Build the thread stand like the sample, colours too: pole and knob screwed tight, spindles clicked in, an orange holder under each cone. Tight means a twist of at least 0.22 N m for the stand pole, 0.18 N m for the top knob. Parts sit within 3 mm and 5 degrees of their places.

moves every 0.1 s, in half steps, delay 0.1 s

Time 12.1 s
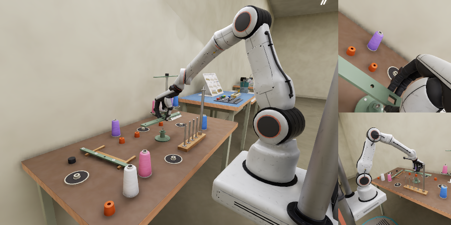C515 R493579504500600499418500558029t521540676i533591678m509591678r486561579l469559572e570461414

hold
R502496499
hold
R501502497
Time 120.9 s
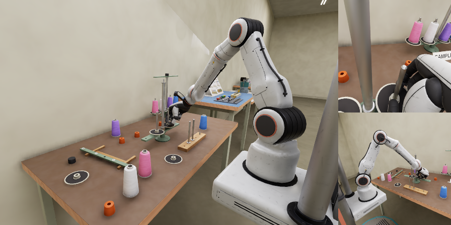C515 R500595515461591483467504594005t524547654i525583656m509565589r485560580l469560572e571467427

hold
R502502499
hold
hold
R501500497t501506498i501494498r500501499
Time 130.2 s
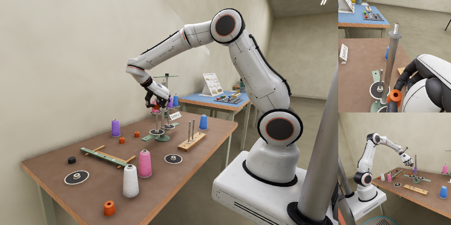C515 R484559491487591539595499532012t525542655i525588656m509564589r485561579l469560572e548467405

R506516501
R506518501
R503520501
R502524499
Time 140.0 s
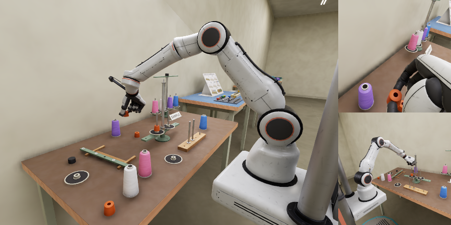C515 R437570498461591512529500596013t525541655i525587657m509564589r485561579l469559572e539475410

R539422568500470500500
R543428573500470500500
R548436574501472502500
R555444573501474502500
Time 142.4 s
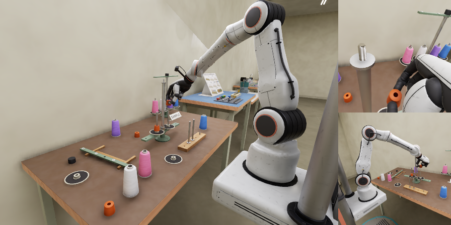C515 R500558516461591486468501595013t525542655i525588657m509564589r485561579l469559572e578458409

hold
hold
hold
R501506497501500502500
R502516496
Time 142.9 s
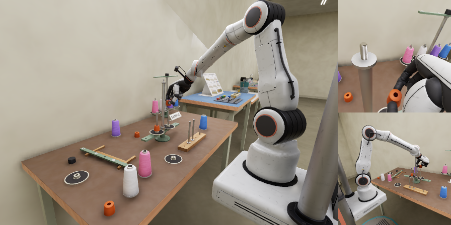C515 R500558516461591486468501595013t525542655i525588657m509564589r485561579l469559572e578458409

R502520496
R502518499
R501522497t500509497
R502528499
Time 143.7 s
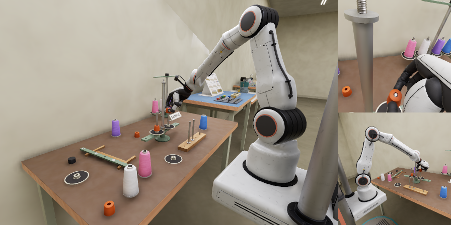C515 R500573515461591486468501595013t524542655i525588657m509564589r485561579l469559572e576460415

R502570499
R502562499
R502544499
R502522499
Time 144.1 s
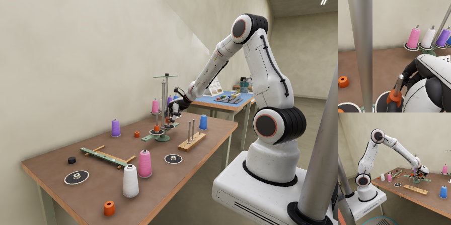C515 R500589515461591486468501595013t524542655i525588657m509564589r485561579l469559572e572465423

R502508499
hold
R502500499502500499500
hold
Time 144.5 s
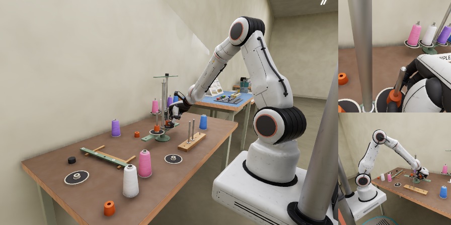C515 R500592515460591486468500595013t525541655i525587657m509564589r485561579l469559572e572466424

hold
R500498500t500507498i502493497
Rt500502499i501498499
Rt500499500i500501500
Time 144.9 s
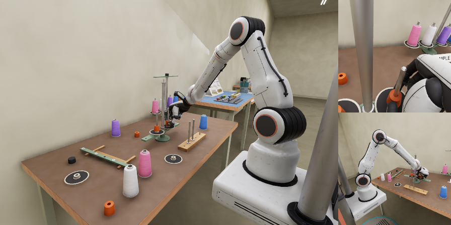C515 R500592515461591486468500595013t525541655i525587657m509564589r485561579l469559572e572466424

R500494500t500498500i499502500
R501484497t500498500i499502500
R501474497t500498500i500503500
R502466499500498500500t499495500i499507500m500499502r500499502l500499502
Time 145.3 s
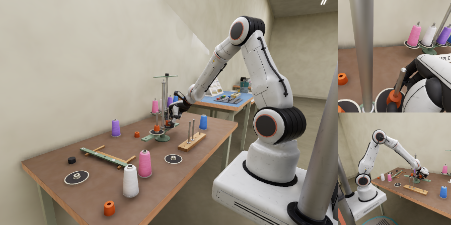C515 R500591515461591487468500595016t524539655i525589657m509564589r485561579l469559572e572465424

R503464501501496497500t499494500i499509500m500499508
R513452501503492493500t499497500m500497510r500497508l501497507
R526440499505486489500m500499510r500498505l501499504
R550434492506482484500m500500507r501496506l501498507
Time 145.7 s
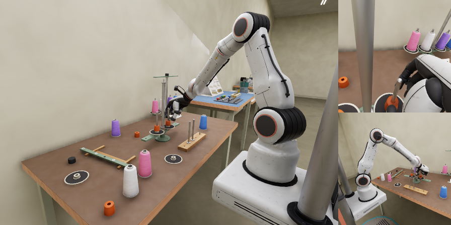C515 R501583515463592486465500594025t524534655i524598657m509562597r486559583l469557575e574463420

R573438479506482481500i500500499m499501505r501498505l501499506
R583444462509482482500l501499505
R583452448509482482500r500500503
R581464437508482480500m500500501r499501502l501500501
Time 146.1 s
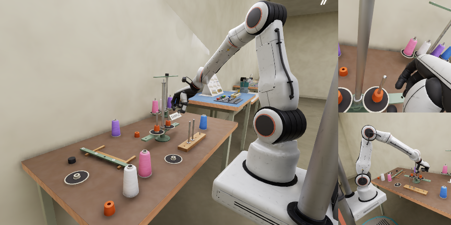C515 R518568510478597490452499587025t523534655i524599656m508562605r487556591l470555584e583456403

R582476432508480480500r499501502
R576498431511476480500
R566518437511474480500
R544528455509476484500
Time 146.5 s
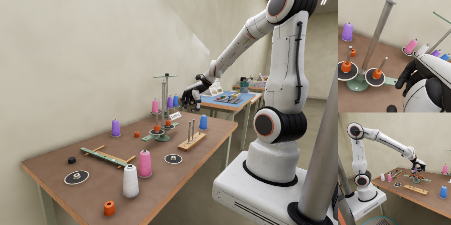C515 R536565496493600497438498579025t523534655i524599656m508562605r486557593l470555584e589453387

R522530475505482489500
R509522489502490492500
hold
hold
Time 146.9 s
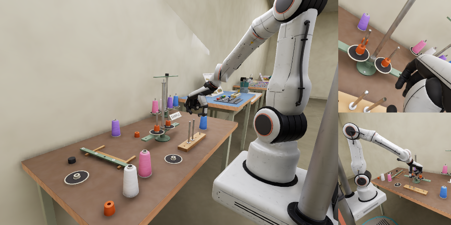C515 R541570492500600501430500572025t523534655i524599656m508562605r486557593l470555584e589453385

hold
R494524495498500501500t501503500i500499500
R488546489t501506500i500495500
R490554490
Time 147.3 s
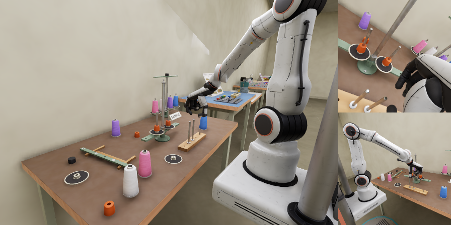C515 R540572491500600500430500572024t523535655i524599656m508562605r486557593l470555584e589453387

R497546495500502500500i500495500
R501528497i500497500
Rt499498500i500499500
Rt500502499i501496499m500500497r500501498l500500498
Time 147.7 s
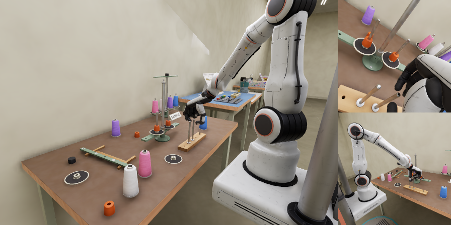C515 R539582490500600499431501572016t524540655i524593656m509562605r486557593l470555584e587453392

Rt500499500i500499500m500500501r500500501l500500501
Rt500503499i500496499m500500499r500500499l500500499
Rt500501500i499501500m500500502r500500501l500500501
R500498500i500501500r500500501
Rt500499501
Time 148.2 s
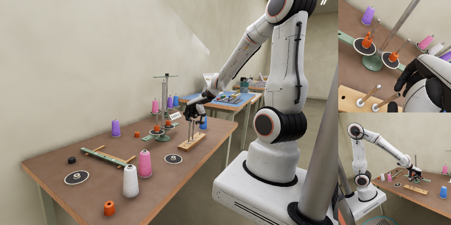C515 R539582490500600499431501572014t524541654i524592656m509561605r486557593l469555584e587453392

hold
R500500500
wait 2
R501498502t500506500i500495501
R503498501
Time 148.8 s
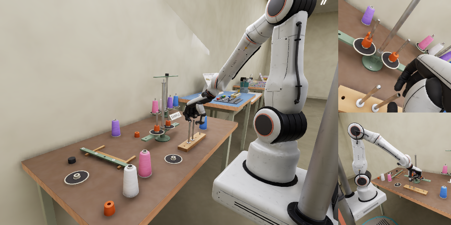C515 R539582490500600500431501572013t524542655i525592657m509561605r486557594l469555585e587453392

R502498499501498502500i500495500
Ri501494499
R502500499500500500500t500501500i501494500
Rt500502500i500494500
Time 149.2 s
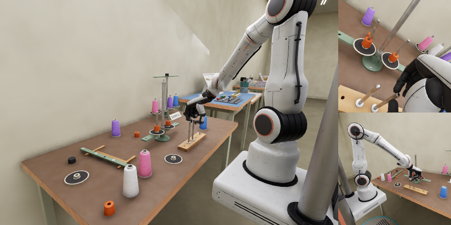C515 R539581490500600500430500571005t524547655i525586657m509561605r486557594l469555585e587453392

Rt500503500i500495500
R500498500t500504500i501494500
Rt500504500i501494500
Rt500504499i501494499
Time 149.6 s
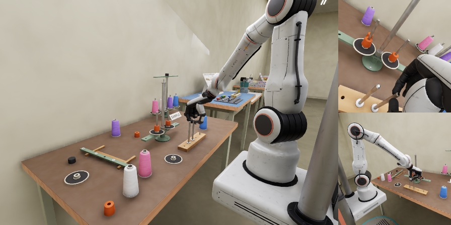C515 R539581490500600500430500572000t524550655i526580658m509561605r486557594l469555585e587453392

Rt500502499i500497498
Rt501506496i501494495m500500496r500501497l501501497
Rt502510495i502490494m500499495r500500496l501501496
Rt502510495i502490494m500500495r500500496
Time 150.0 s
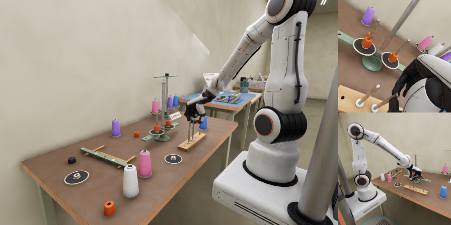C515 R539581490500600500430500572000t524552654i526577656m509561602r486557591l470556582e587453392

Rt502511496i502489495m500500495r500500496l501501496
Rm500500495r500500496
R500496500m500500496r500501496l501501497
R502484499m500500496r500501496l500501497
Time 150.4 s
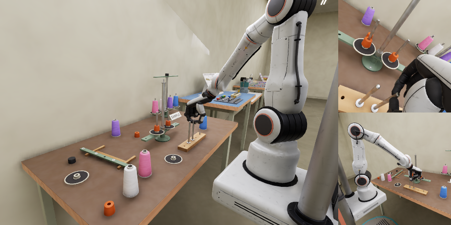C515 R539581490500600500430500572000t524552654i527577657m509561596r486557586l470557578e587453392

R499468498m500500496r500501496l500501497
R497448499500502500500t501511495m500501496r500501496l500501497
R490436500
R465430495500498500500m500502498r499502498l500501498
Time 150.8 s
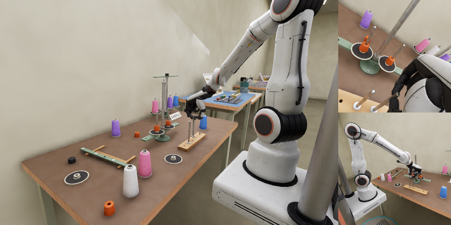C515 R538571490500600500431500572000t524552654i527577657m509562591r486558581l469559574e589453385

R436434488500492500500
R416452473500492500500
R407466460t502510495m500501499r500502499l500500499
R405466451
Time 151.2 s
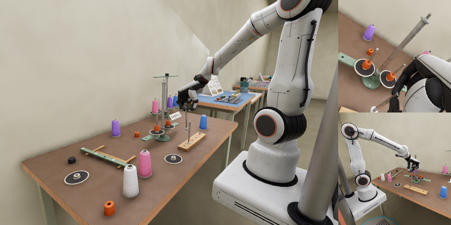C515 R524561486500600500428500569000t524552654i527577657m509564590r486560580l469560573e590453382

R407460450
R409458453499496503500
R407458460499494503500
R403464465498490504500
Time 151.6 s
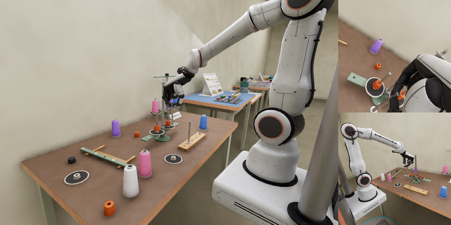C515 R503553476501600501427500568000t524552654i527577657m509564589r486561580l469560572e591453380

R399474470497484502500
R398494478498476501500
R400518486499470503500
R421552494498472504500
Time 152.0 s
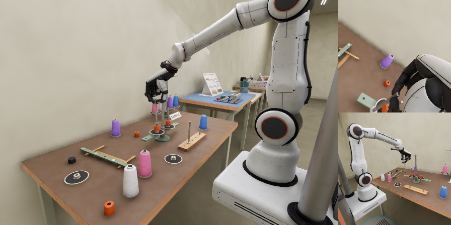C515 R478550470501600501416501554000t524552654i527577657m509564589r486561580l469560572e581453390

R444574500499476506500
R472572502499486506500
R492554503501494504500
R503528501
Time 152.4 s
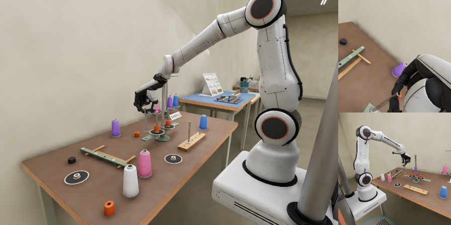C515 R470564470500600500410500544000t524552654i527577657m509564589r486561580l469560572e572456398

R504508499
hold
hold
hold
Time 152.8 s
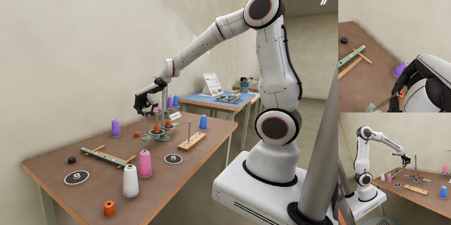C515 R470565469499600501410499544000t524552654i527577657m509564589r486561580l469560572e572456398

hold
R503498501
hold
R504498499
hold
R503498501
hold
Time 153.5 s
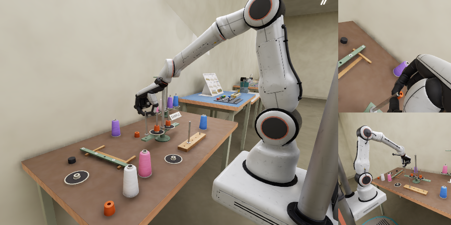C515 R470565470499600501410499544000t524552654i527577657m509564589r486561580l469560572e572456398

R502500499501500502500
R503504501502500506500
R504508502503500508500
R505510504505500507500
R504510502503500505500
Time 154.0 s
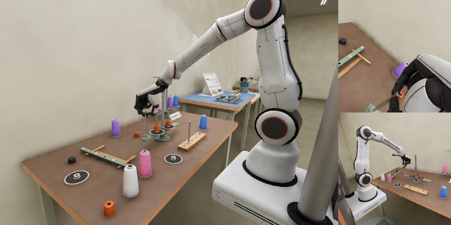C515 R470567470496600502410495544000t524552654i527577657m509564589r486561580l469560572e573456398

hold
R502500499
hold
Rt503510496i502489494
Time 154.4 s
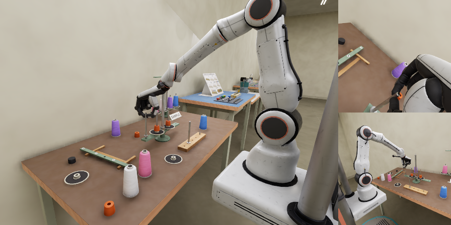C515 R470568470494600503410493544000t524552654i527577657m509564589r486561580l469560572e573456398

R502500499
R502504499
R502506499
R502508499
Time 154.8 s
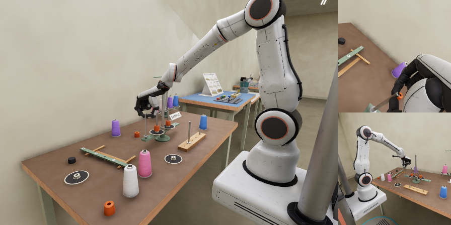C515 R470569470494600503410493544000t525552654i527577657m509564589r486561580l469560572e573456398

R502508499
R502508499
R502498499
hold
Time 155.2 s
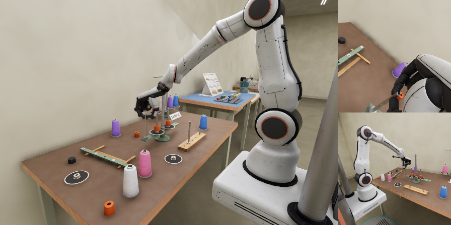C515 R470570470493600503410493544000t525552654i527577657m509564589r486561580l469560572e572456398

hold
hold
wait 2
R503492498
R503488498
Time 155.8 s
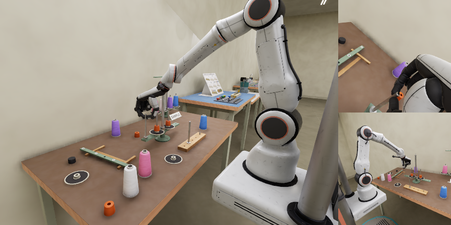C515 R470570470494600503410493544000t525552654i527577657m509564589r486561580l469560572e572456398

R503488501
hold
hold
hold
R502500499
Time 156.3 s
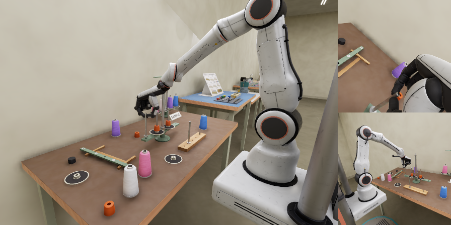C515 R470568470494600503410493544000t525552654i527577657m509564589r486561580l469560572e573456398

R501504502
R501508502
R503510501
R503510501
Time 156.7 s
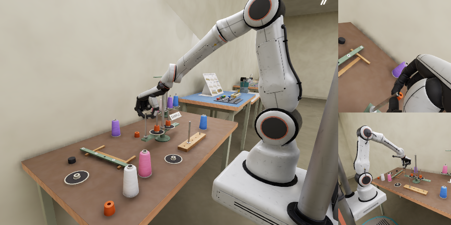C515 R470570471494600503410493544000t525552654i527577657m509564589r486561580l469560572e573456398

R503508501
R502508499
R502508499
R502506499
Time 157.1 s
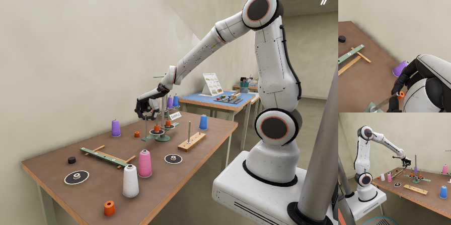C515 R470572471494600503410493544000t525552654i527577657m509564589r486561580l469560572e572456399

R502498499
hold
hold
hold
hold
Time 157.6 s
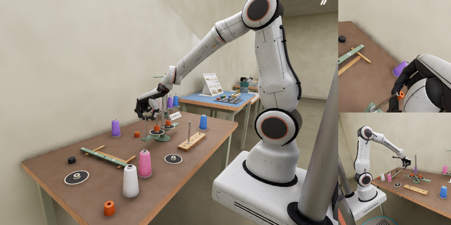C515 R470572471494600503410493544000t525552654i527577657m509564589r486561580l469560572e572456399

hold
Ri501488493
R503502501t504518491i503482488m500499501r500499501l501499501
R503508501t505524487i505477484
R502512499r499500500l501500500
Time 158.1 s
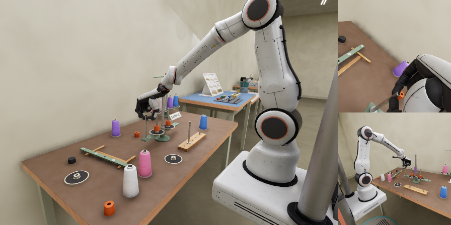C515 R470572471494600503410493544000t525552654i526577656m509564589r486561580l469559573e572456399

R502514499t504524488r499501499
R501520497m500501499
R501524497
R502528496t503524488i505476485
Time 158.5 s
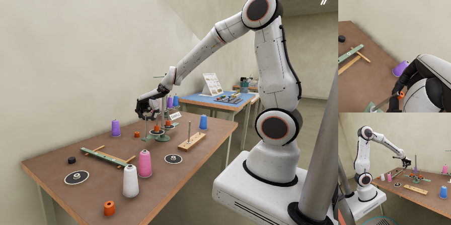C515 R470572471493600503410493544000t525552653i526577656m509564589r485561580l469559572e571456400

R502530499
R502536499
R500500500
hold
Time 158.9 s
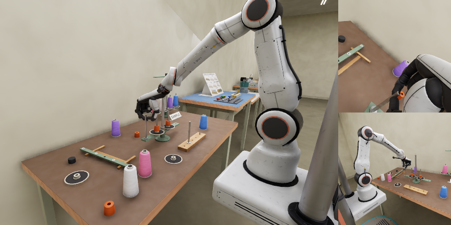C515 R470572471494600503410493544000t525552653i527577656m509564589r485561580l469559572e571456399

hold
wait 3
R502500499
R503498498
R502496499
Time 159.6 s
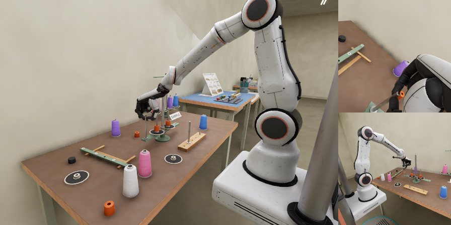C515 R470572471494600503410493544000t525552654i527577656m509564589r485561580l469559572e571456399

R502496499
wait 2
Rt501513494i502487493
R502494499t500500499i500499500l500500501
Rt500499500i500501500l500500501
R503494501t500498500l501500500
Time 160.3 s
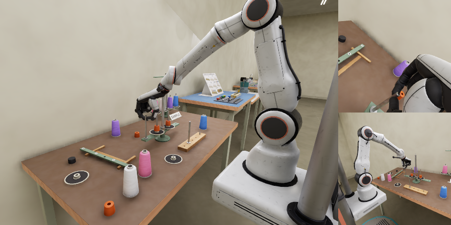C515 R470572471494600503410493544000t525551654i526578657m509564589r485561580l469559573e572456399

R503484501t500498500i500501499l501500500
R502472499t500498499i500502499
R503468498t500492500i499511499m500498506r500497504l501498503
R506468498500502500500t500490501i499514500m500497510r500498504l500499505
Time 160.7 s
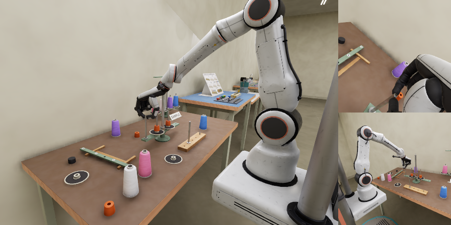C515 R470568471494600503410493544003t525548654i526581656m509564589r485561580l469559573e573456397

R524462500499504498500t500494501i499509500m500498511r500498509l500499505
R546456500499504498500m500500509r500499507
R573456501499504498500m500500506r500499507l502497505
R595462505498502497500r500499504
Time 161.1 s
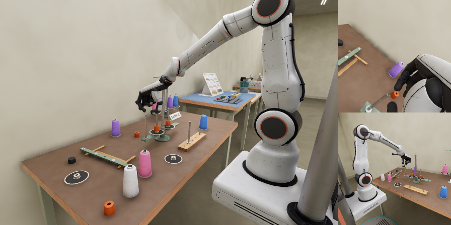C515 R477559471494600503412493546015t525541655i525592656m509562603r486558590l469557579e581454391

R606472509m500500502l501499504
R610486514497500495500r500500501
R609500517498502494500r500500501l500500502
R607510521498502494500
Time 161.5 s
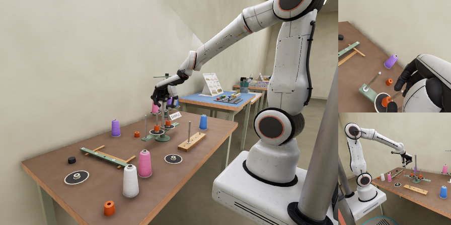C515 R497554473495600502412494547015t525541655i525592656m509561605r486557593l470555583e589453384

R606522524498504494500
R604534528498506494500
R594544527497506495500
R586552526497504495500
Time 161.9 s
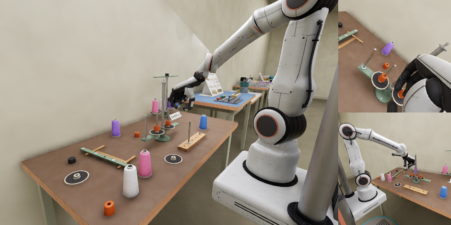C515 R520559478497600502413496550015t525541655i525592656m509561605r486557594l469555584e591453379

R560552517498502494500
R531542510
R512526504
hold
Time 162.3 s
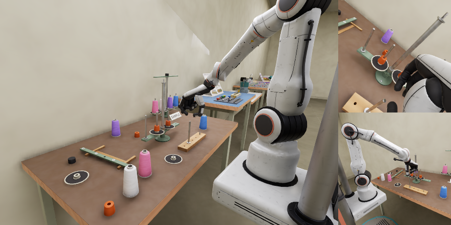C515 R533570482499600500414499551015t525541655i525592656m509561605r486557594l469555584e590453384

R502500499
hold
R499504498
R494524492
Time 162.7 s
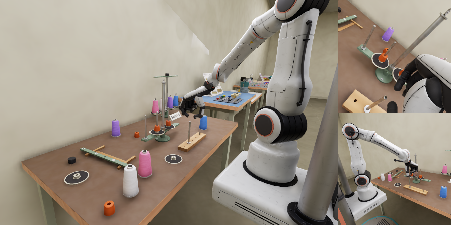C515 R533570482500600500414500551015t525541655i525592656m509561605r486557594l469555584e590453384

R491544487499502498500
R493552490
R498546497
R502528499
